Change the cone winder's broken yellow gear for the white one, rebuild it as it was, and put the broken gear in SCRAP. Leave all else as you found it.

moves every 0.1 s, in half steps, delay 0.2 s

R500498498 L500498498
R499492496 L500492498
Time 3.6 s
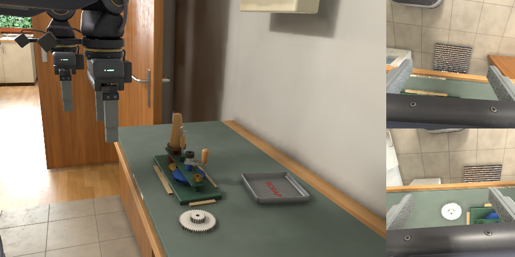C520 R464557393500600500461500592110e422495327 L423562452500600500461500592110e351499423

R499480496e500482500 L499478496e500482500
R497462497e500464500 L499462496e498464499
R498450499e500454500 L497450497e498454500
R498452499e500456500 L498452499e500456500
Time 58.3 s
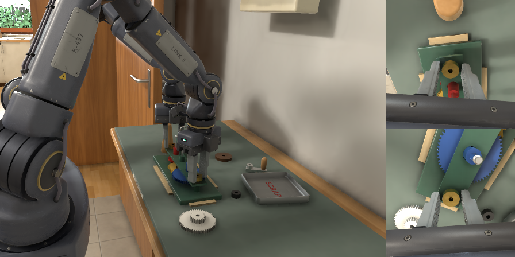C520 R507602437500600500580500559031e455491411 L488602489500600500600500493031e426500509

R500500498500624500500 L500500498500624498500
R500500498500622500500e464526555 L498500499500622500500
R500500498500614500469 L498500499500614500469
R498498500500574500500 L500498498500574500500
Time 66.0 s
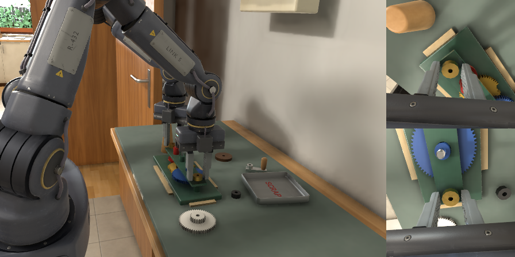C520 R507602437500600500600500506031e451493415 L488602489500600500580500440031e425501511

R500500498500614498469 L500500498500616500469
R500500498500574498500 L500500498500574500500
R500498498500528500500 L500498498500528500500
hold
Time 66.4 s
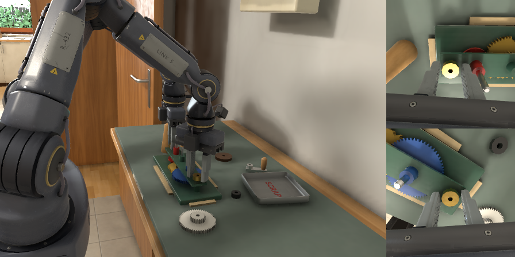C520 R507602438501600500577499436031e445497424 L488602489500600500517500402031e425505516

hold
hold
R500498498500492500500 L498498499500492500500
R500498498500450500500 L498498499500450500500
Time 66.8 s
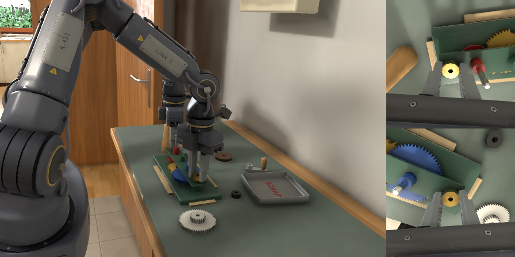C520 R507602438500600500576500435024e445497424 L488602489500600500515500401023e425505516

R500498498500404500500 L498498499500404500500
R499498496500380500500 L500498498500380500500
R499498496500376500500 L500498498500376500500
R498498499500378500500 L500498498500376500500
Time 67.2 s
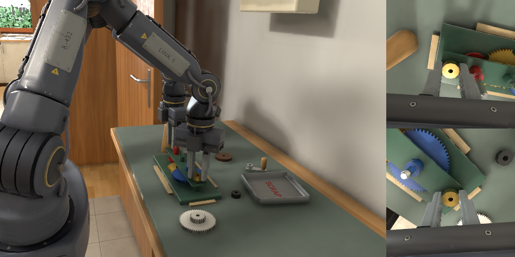C520 R507602438500600500599500486024e449494418 L488602489500600500566500425023e425502512

R498498499500376500500 L498498499500374500500
R498498499500376502500 L498498499500376500500
R498498499500376502500 L500498498500376500500
R498498499500376500500 L500498498500374500500
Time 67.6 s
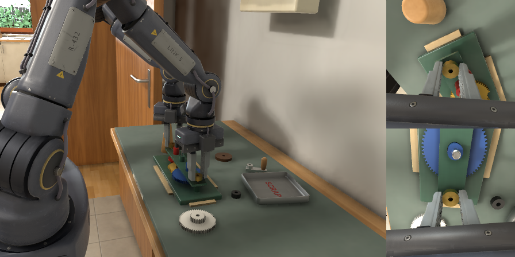C520 R507602438500600500573500568024e457490408 L488602489500600500600500504023e426498506

R497498497500378500500 L500498498500376500500
R497498497500378502500 L500498498500378500500
R497498497500378502500 L500498498500378500500
R497498497500376500500 L500498498500376500500
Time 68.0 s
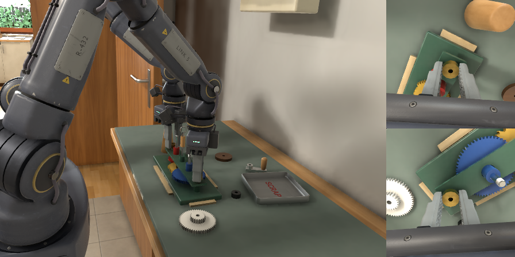C520 R507602438500600500492500600024e464490399 L488602489500600500559500581023e427495499

R497498497500374500500e527504475 L500498498500374500500
R497498497500378500500 L500498498500378500500
R497498497500374500500 L500498498500374500500
R497498497498376500500 L500498498500374500500
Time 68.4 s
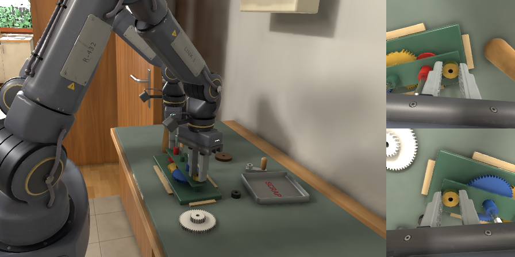C520 R507602438500600500417500556024e469490393 L488602489500600500474500597023e428493492

R497498497498376500500 L500498498500376500500
R497498497500374500500 L500498498500374500500
R497498497500376500500 L500498498500376500500
R499498496500376500500 L500498498500376500500
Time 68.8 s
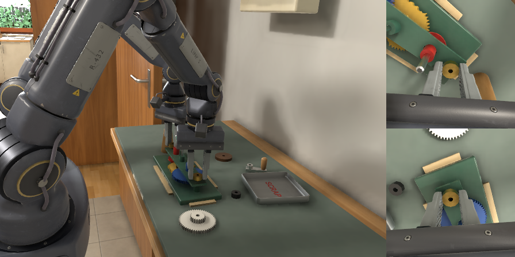C520 R507601438500600500405500470024e475492387 L488602489500600500408500539023e429491485

R499498496500378500500 L498498499500378500500
R499498496500376500500 L498498499500376500500
R499498496500376500500 L498498499500376500500
R499498496500374500500 L498498499500374500500e512504458
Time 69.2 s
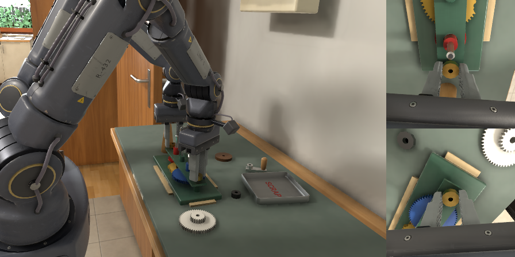C520 R507601438500600500463500407024e481495381 L488602489500600500412500453023e431490476

R499498496500376500500 L498498499500374500500
R499498496500376500500e519514485 L498498499500376500500
R499498496500386500500 L498498499500386502500
R500498498500428500500 L498498499500428502500
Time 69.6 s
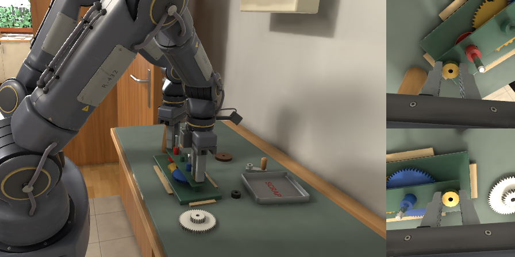C520 R507601438500600500551500414024e485498377 L488601489501600500483500401023e433491466

R500498498500472500500 L498498499500472500500
hold
L498498499500500500500
hold
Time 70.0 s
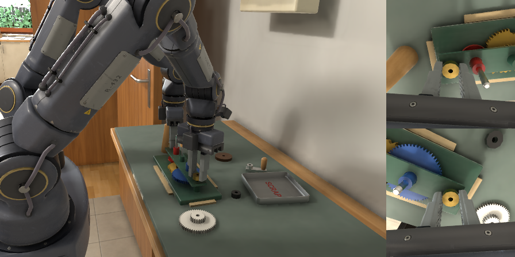C520 R507601438500600500576500435024e486499376 L488601489500600500515500401023e434492462

R499498496500502500510 L500498498500500500510
R499498496500502500507 L500498498500500500508
hold
hold
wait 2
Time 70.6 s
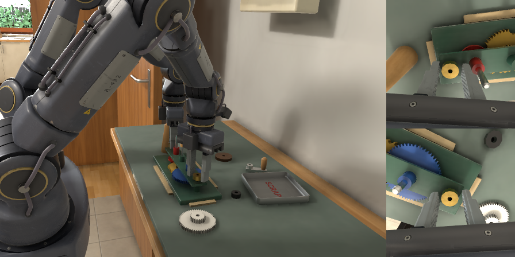C520 R508601437500600500576500435034e486499376 L488601488500600500515500401033e434492462

R496500501500508500500 L496498501500508500500
R496500501500550500500 L496498501500550500500
R498498500500596500500 L498498500500596500500
R498498500500620500500 L498498500500620500500
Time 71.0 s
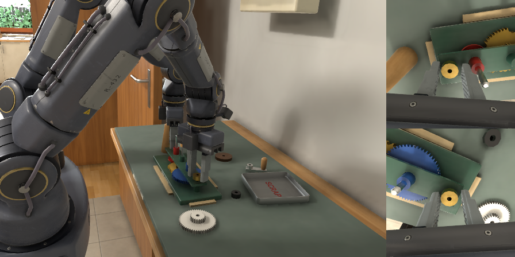C520 R507601437500600500566500425031e486498376 L488601488500600500502500400031e434491464

R498498500500624500500 L498498500500624500500
R496498501500622500500 L498500499500622500500
R498498499500624500500 L498500499500624500500
R498498499500624500500 L498498500500622500500
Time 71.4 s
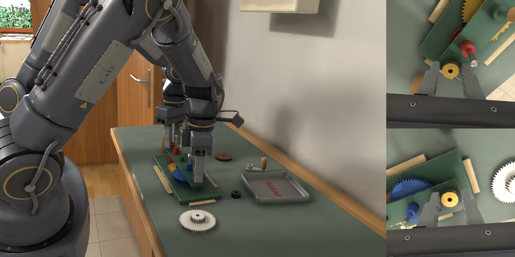C520 R507601437500600500484500401031e481495380 L488601488500600500424500435031e431490474

R498498499498624500500 L498498500500622500500
R498498500498622500500 L498498499498622500500
R498500500500624500500 L498498499498624500500
R498500500500624500500e473490530 L498498500500624500500
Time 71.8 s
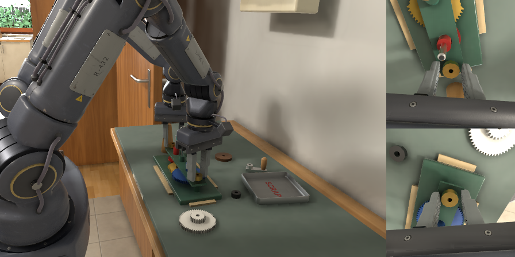C520 R507601437499600500413499451031e477493385 L488601488500600500402500519031e429491483

R498498499500624500500 L498500500500624500500
R498498500500624500500 L498500499500624500500
R498498499500624500500 L500498498500624500500
R500500498498624500500 L498498499500624500500
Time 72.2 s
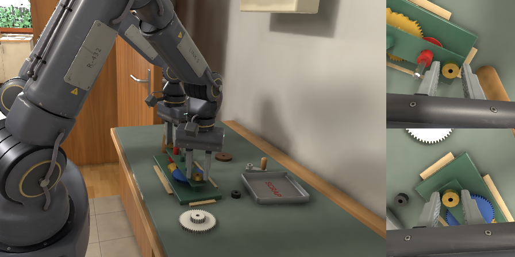C520 R507601438500600500407500537031e471491391 L488601489500600500453500588031e428493491

R500500498498624500500 L498498500500624500500
R498498499500622500500 L498498500500622500500
R498498499500624500500 L500498498500624500500
R498500499500624500500 L500500498500626500500
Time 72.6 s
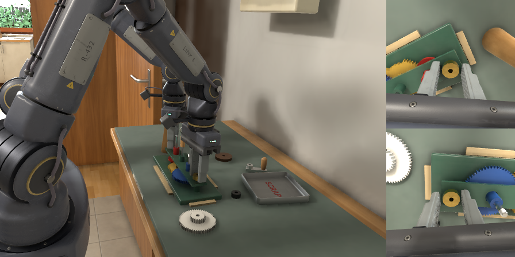C520 R507601437500600500471500596031e465490397 L488601489500600500540500592031e427495498

R498500500500624498500e464502544 L500500498500624500500
R498498499500624498500 L498498499500622500500
R498498499500624500500 L498498499500624500500
R500498498500624500500 L498500499500624500500
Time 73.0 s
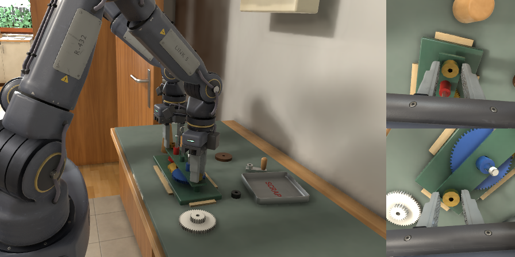C520 R507601438500600500557500582031e458490406 L488601489500600500597500526031e426498504

R500500498500622500500 L498500499500624500500
R498500499500624500500 L498500499500626500500
R498498499500624500500 L500498498500626500500
R500498498500624500500 L500498498500624500500
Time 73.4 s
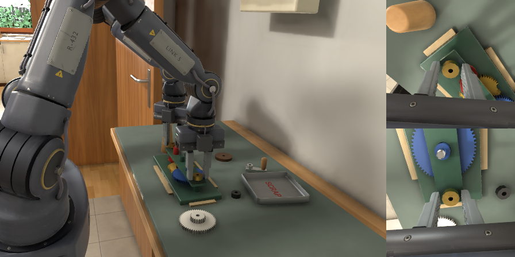C520 R507601437500600500600500507031e452492415 L488601489500600500580500441031e425501510

R500498498500614500469 L500498498500614500469
R498500499500576500500 L498500499500576500500
hold
L500498498500504500500
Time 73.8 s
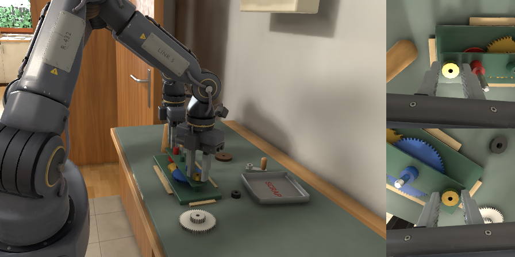C520 R507601438500600500577500436031e446496423 L488601489500600500517500402031e425505515

R500500498500500500500
hold
R500500498500492500500 L500498498500492500500
R500500498500450500500e511492487 L500498498500450500500
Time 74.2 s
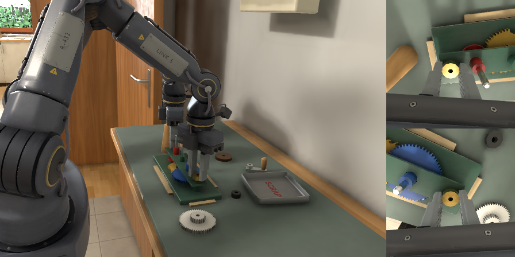C520 R507601438500600500576500435024e445496423 L488601489500600500516500401023e425505515

R500500498500404500500 L500498498500404500500
R500500498500380500500 L500498498500380500500
R498500499500376500500 L500498498500376500500
R498498499500374500500 L500498498500374500500
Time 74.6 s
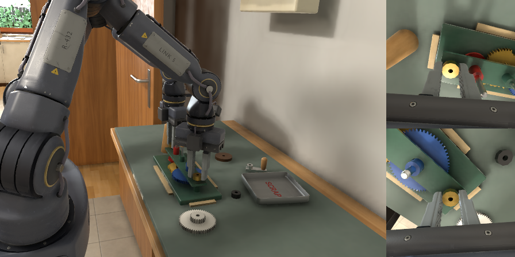C520 R507601438500600500599500485024e450494418 L488601489500600500566500424023e425502512

R498498499500374500500 L500498498500376500500
R498498499502376500500 L498498499502376500500
R498498499502378501500 L498498499502376500500
R498498499500376502500 L500498498500376500500
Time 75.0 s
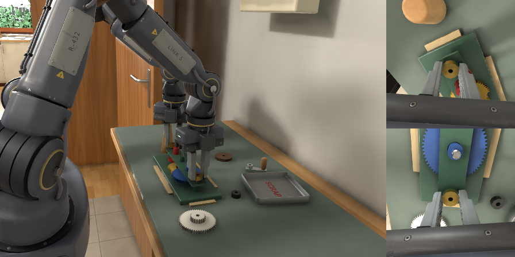C520 R507601438500600500573500569024e457490408 L488601489500600500600500505023e426498505

R498498499500376500500 L500498498500376500500
R498498499500378500500 L500498498500378500500
R498498499500378500500 L500498498500378500500
R497498497500378500500 L500498498500378500500
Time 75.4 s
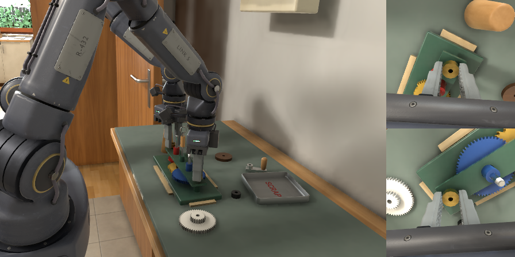C520 R507601438500600500491500600024e464490399 L488601489500600500558500582023e427495499

R497498497500378500500 L500498498500376500500
R497498497500378502500 L500498498500376500500
R497498497500378500500e525508477 L498498499500378500500
R497498497500378500500 L498498499500378500500
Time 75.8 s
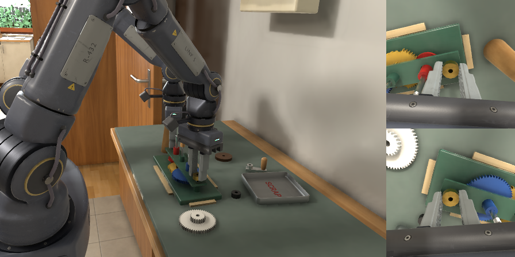C520 R507601438500600500417500556024e470490392 L488601489500600500472500596023e428493492

R497498497500374500500 L498498499500374500500
R497498497500376500500 L500498498500376500500
R499498496498376500500 L500498498500376500500
R499498496498378500500 L500498498500378500500
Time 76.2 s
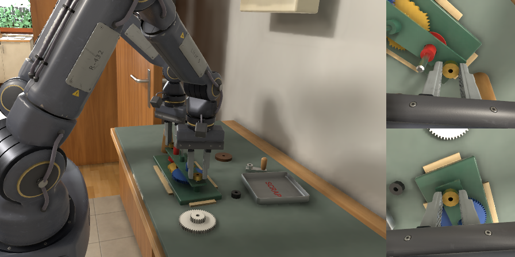C520 R507601438500600500405500470024e475492386 L488601489500600500408500539023e429491484

R499498496500378500500 L498498499500378500500
R499498496500378500500 L498498499500376500500
R499498496500376500500 L498498499500374500500
R499498496500378500500 L498498499500378500500
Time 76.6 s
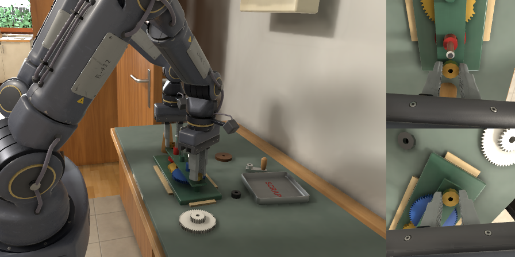C520 R507601438500600500464500407024e480495381 L488601489500600499412500452023e431490476

R499498496500374500500e521514484 L498496499500376502500
R499496496500376500500 L498494499500378502500
R499492496500386500500 L498492499500386500500
R498494499500426500500 L498492499500426500500
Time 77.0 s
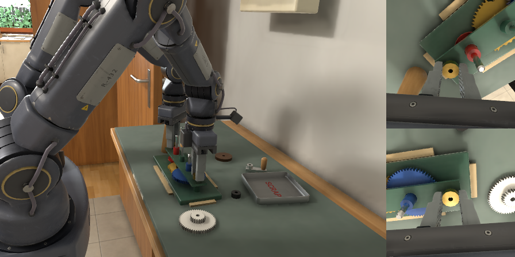C520 R507601438500600500551500414024e484497377 L488601489500600500482500402023e433491465

R498498499 L498496500500470500500
R498500499498496500500
hold
R498500499500500500500 L498500499
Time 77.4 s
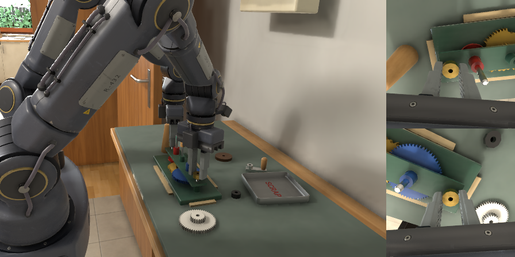C520 R507600437500600500576500435024e486499375 L488600489500600500515500401023e434492461

hold
hold
R498490499500500500504 L498474500500500500504e493498481
R500482500500506500500 L500454502500502500500e487496474
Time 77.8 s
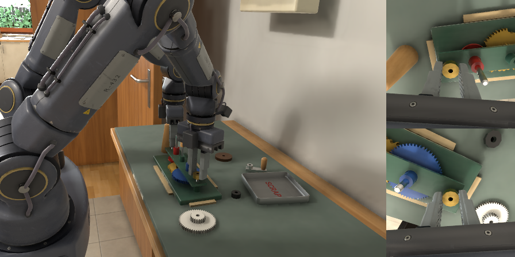C520 R507600437500600500576500435024e486499375 L488600488500600500515500401023e434492461

R505476503500536500500 L520458513500520500500
R511478510500570500500 L541484533500540500500
R521486517500586500500 L563516552500552500500
R526496520500590498500 L573538558500554500500
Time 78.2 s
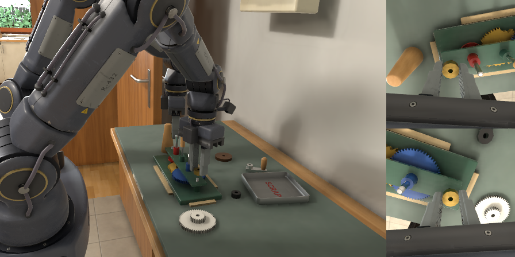C520 R509596438500600500558500418024e484497376 L493593492500600500501500400023e434492461

R526504522498590500500 L568550555500550500500
R526506522500590500500 L557552545501544498500e557550554
R528508522500590500500 L541552533501536498500
R526512522500588498500 L526546520500528498500
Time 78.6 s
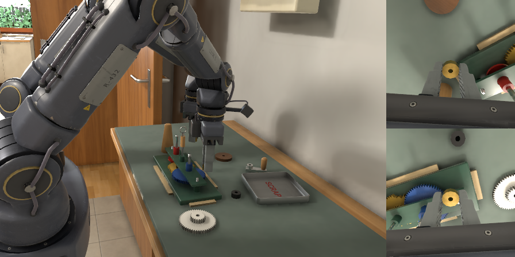C520 R515597443500600500495500400024e484498383 L507603503499600500466499406024e448503472

R529516524500590498500 L511536510500518498500
R529516524500590498500 L503522503
R529518524500590500500 L498512499
R528520522502588500500 L498508499
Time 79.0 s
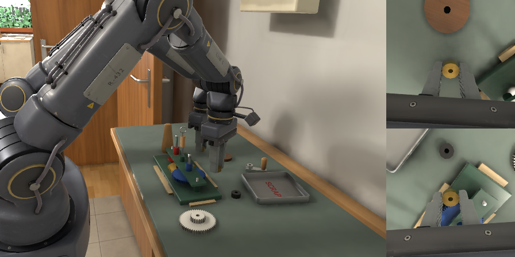C520 R521600448500600499436500423024e485500391 L511611506500600500453500412024e453508476

R528522520502590500500
R525524518500588500500
R520528515500588500500 L500498498
R516532513500582498500
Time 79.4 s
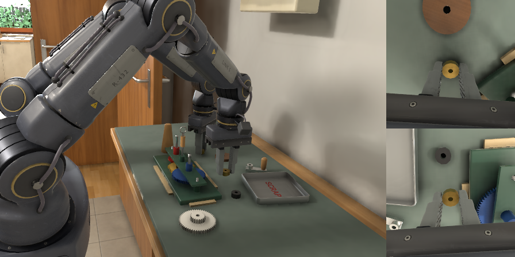C520 R527605452499600500402499478024e487504400 L511612506500600500453500412024e453508476

R508526506500552498500
R500520502500522500500e501512520
R498514499
R498510499
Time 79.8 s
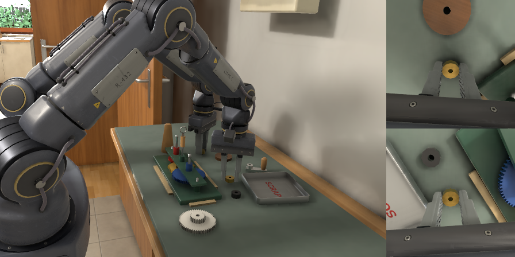C520 R530611454500600500402500518024e487507406 L511613506500600500453500412024e453508476

hold
hold
hold
R498498499500500500510 L498498499500500500511
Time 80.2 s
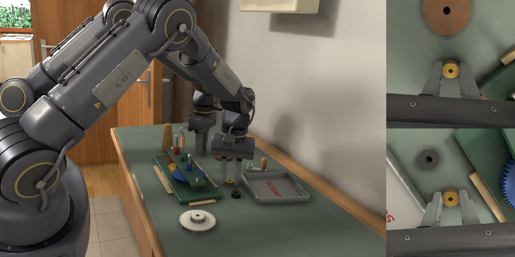C520 R530612454500600500402500518024e487508407 L511612506500600500453500412024e453508476

hold
hold
hold
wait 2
R500486500 L498490500
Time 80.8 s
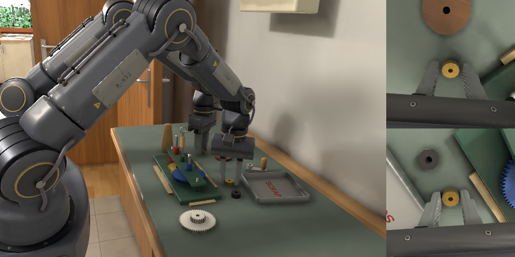C520 R530612454500600500402500518034e487508407 L511612506500600500453500412035e453508476

R500466500 L498474500
R494452500500518500520 L491454504500500500497
R484448500500554500500 L478436512
R473454501500580500500 L463428524
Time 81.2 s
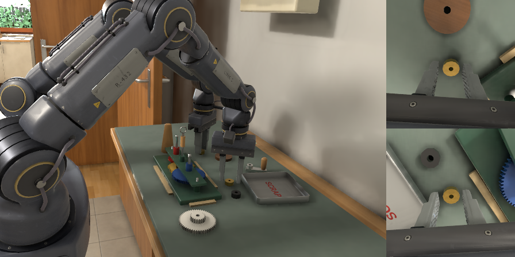C520 R530608454499600500402500519041e485505405 L511609506500600500453500412035e451506476

R466458503500590500500 L451426533
R461464502500590500500 L445430537
R459464502500592500500 L442432542
R457468503500590500500 L444442539
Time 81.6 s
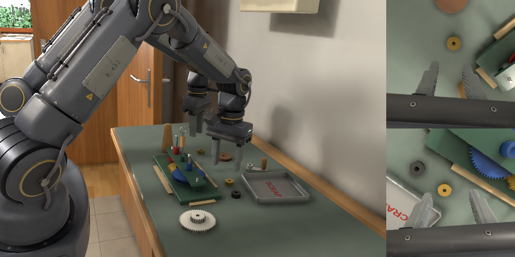C520 R524599454500600500427499568054e476499406 L503595511500600500453500412035e441497478

R457470503500590500500 L449454534
R457472503498588500500 L461472524
R457474501498590500500 L472490520
R457476503500590500500e446486516 L482502511
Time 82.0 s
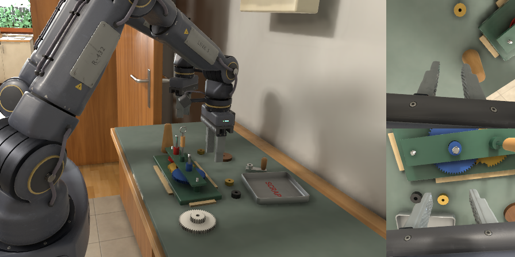C520 R516593455500600500483500599054e466494408 L492584519500600500453500412032e431492481

R459480502500590500500
R459482502500590500500
R459488500500590500500 L500498498
R465496501500588500500
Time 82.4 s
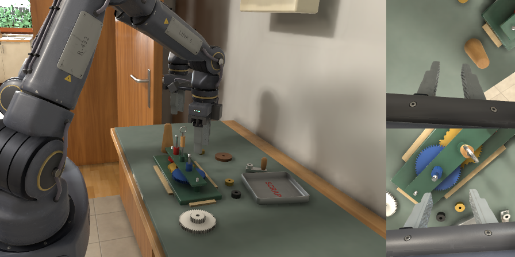C520 R507588456500600500547500588054e454491411 L489584521500600499453500412032e430491482

R471506501500592500500
R481526499500570500500
R491552498500536500500
R498566499
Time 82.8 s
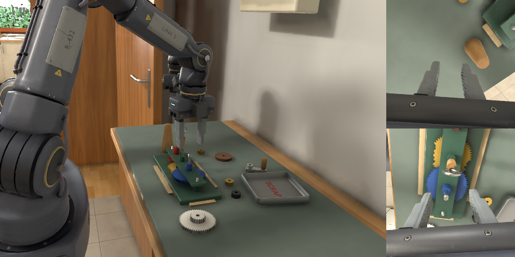C520 R501588457500600500590500543054e446491415 L489584521500600500453500412032e431491482

R500562498
R498546499
R497530497
R500518498
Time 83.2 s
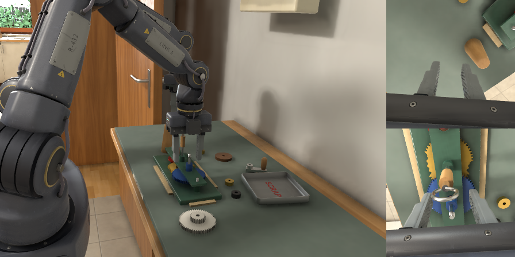C520 R500601457500600500594500535054e449495421 L489584521500600500453500412032e431491482

R500506498
hold
hold
R498500499
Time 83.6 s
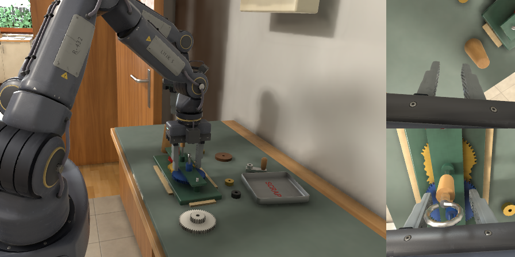C520 R500604457500600500594500535054e450496422 L489584521500600500453500412032e431491482

R498500499500500500494
R500500498
hold
R500500498500500500494
hold
